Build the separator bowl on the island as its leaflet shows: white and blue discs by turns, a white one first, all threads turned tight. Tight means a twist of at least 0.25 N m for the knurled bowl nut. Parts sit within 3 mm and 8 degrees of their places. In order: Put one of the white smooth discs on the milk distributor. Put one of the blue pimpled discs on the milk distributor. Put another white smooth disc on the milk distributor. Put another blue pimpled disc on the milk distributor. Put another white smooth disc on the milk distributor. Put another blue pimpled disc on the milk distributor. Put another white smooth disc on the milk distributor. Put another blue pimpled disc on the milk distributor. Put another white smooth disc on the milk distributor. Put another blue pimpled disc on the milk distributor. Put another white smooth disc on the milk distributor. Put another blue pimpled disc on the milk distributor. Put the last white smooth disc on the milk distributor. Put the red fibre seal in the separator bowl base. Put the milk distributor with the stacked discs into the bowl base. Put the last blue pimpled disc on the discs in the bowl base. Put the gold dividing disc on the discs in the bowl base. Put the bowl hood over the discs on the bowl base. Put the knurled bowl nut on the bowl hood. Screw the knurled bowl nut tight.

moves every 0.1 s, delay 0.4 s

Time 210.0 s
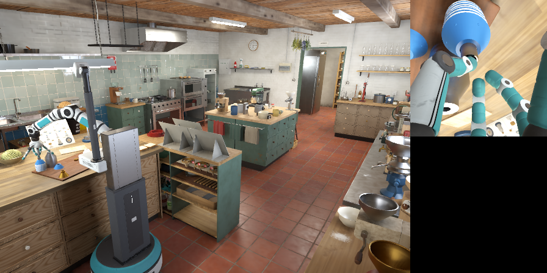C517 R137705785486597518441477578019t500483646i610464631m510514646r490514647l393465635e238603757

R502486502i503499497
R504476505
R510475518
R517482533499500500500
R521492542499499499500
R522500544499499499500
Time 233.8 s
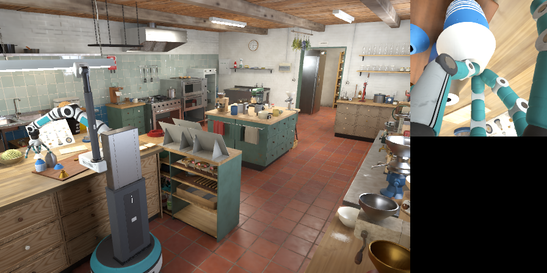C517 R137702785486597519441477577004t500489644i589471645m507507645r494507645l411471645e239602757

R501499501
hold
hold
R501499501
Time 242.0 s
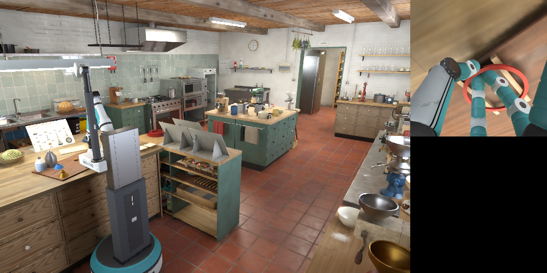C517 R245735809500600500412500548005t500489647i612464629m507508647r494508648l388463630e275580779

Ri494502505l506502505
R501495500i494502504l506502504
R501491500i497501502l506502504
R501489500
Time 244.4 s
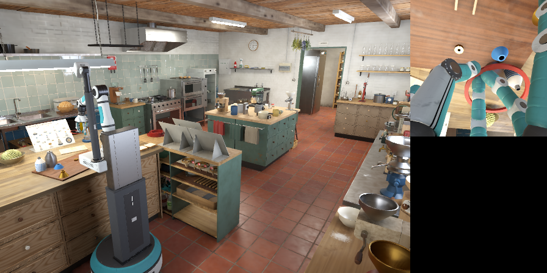C517 R222659816486599493411484457004t500491647i596469642m507508647r494508647l411471645e301565753

hold
hold
B498500501
B495499502
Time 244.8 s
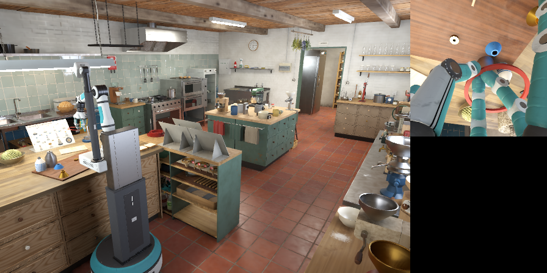C517 R220654817485599491416483449004t500491647i596469642m507508647r494508647l411471645e300565754

B492499504
B488498506
Rm497493496 B484497508
B481497510
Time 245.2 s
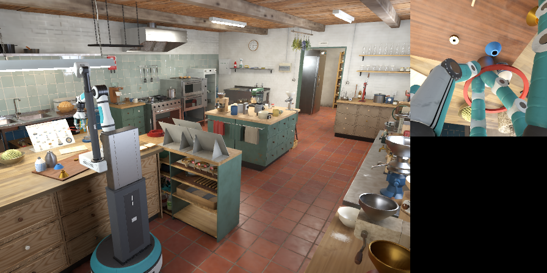C517 R220654816485599491416483449005t500491647i596469642m506508647r493508647l411471645e300565754

B478497512
B475496514
B472495515
B468495516
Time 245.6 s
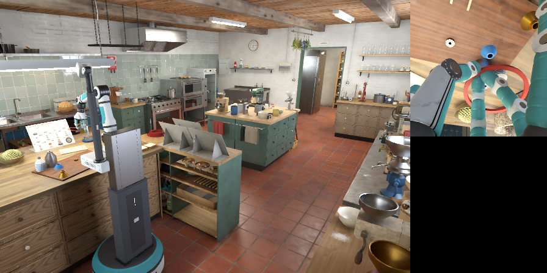C517 R224654811485598491417483447004t500491647i596469642m506508647r493508647l411471645e305565751

B465494518
B462493520
B459493522
B457493523
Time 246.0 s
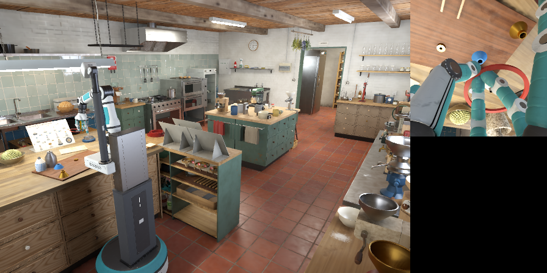C517 R231654801486599490419483444004t500491647i596469642m506508647r493508647l411471645e314565745

B454492524
B451491526
B448491527
B446490528
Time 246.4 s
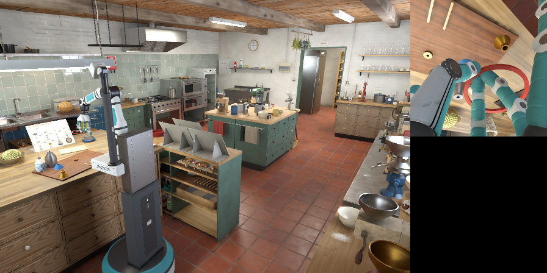C517 R242654786486599489423483439004t500491647i596469642m506508647r493508647l411471645e328565736

B444490530
Rm496492495 B442489531
B440489532
B438489533
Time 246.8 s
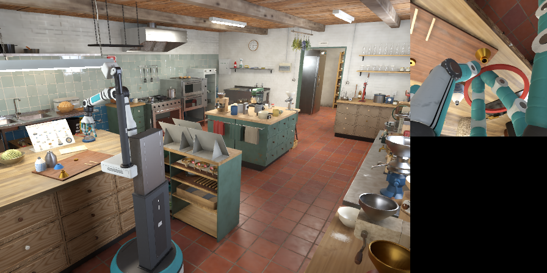C517 R258654769487599488428483433004t500491647i596469642m506508647r493508647l411471645e347565726

B436488534
B434488534
B433488535
B432487536
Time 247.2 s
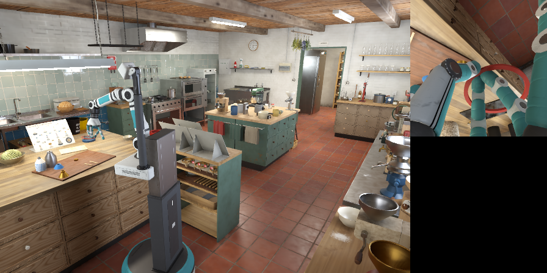C517 R279654750488599487435483426004t500491647i596469642m506508646r493508647l411471645e371565716

B430487537
B429487538
B429487538
B428486538
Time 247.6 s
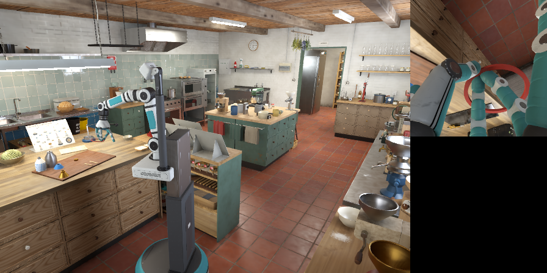C517 R304654732490599486443483419004t500491647i596469642m506508646r493508647l411471645e399565708

B427486538
B427486539
B427486539
Rt499507496r502496498 B427486539
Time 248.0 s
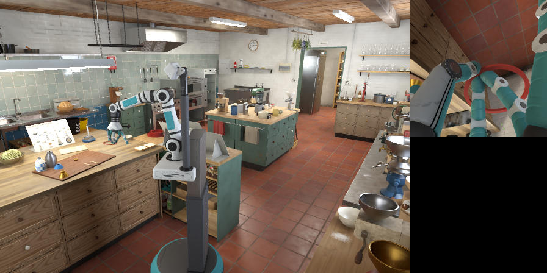C517 R333654715492599485453483413004t500491647i596469642m506508646r493508647l411471645e430565703

B427486538
B427487538
B427487539
B428486538
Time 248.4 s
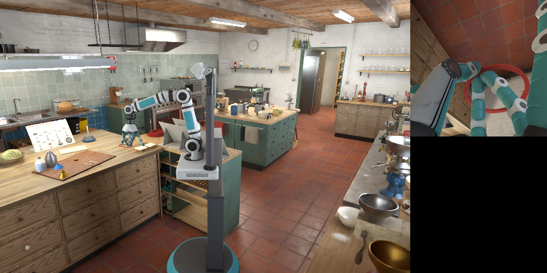C517 R365654702493599484464483408004t500491647i596469642m506508646r493508647l411471645e463565701

B429486537
B429487537
B430487537
B432487536
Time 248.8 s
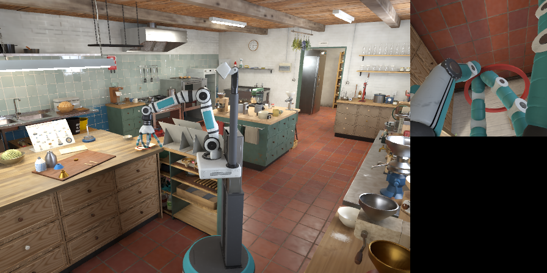C517 R398654692495599483475483405005t500491647i596469642m506508646r493509647l411471645e495565703

B434488535
B435488535
B436488534
B438489533
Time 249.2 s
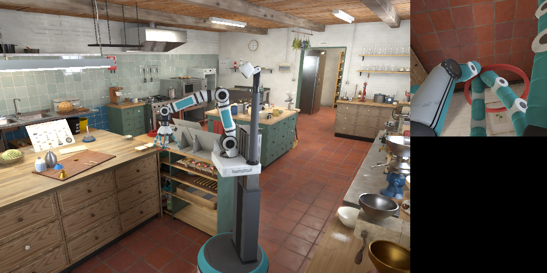C517 R431654687497599483486483402005t500491647i596469642m506508646r493509647l411471645e527565709

B440489531
B443490530
B445490529
B447490528
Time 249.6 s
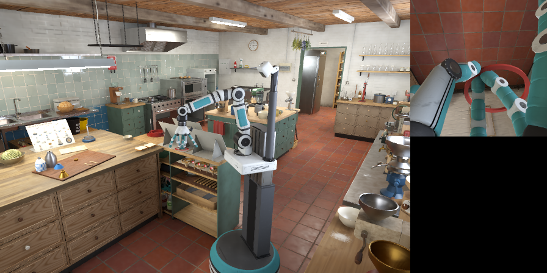C517 R462654685499599483497483402005t500491647i596469642m506508646r493509647l411471645e555565718

B449491527
B452492526
B454492524
B457492523
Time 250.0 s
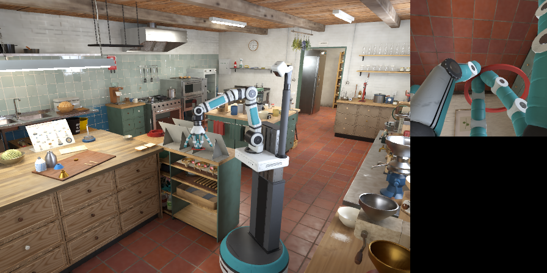C517 R489654686501599483506483402005t500491647i596469642m506508646r493509647l411471645e578565728

B460493521
B463494519
B466494518
B469495517
